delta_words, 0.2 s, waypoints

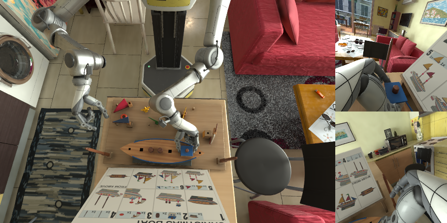R -261 644 185, 58 64 -50, -66 1 -75, 29, tips 14 20 134, 17 82 135, 7 47 80, -11 43 71. L 86 753 89, -1 68 -74, -100 1 2, 25, tips 14 -20 134, 16 -75 135, 7 -48 68, -11 -47 60. Base. Camera 1767, 0 94 33, 100 0 0

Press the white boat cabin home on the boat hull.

R right 0 open 1t500501500i500499500m500500500r500501499 L down 3 away 1 tipnear 1 close 15t504458485i507542481m500501501r500501500 B500500500
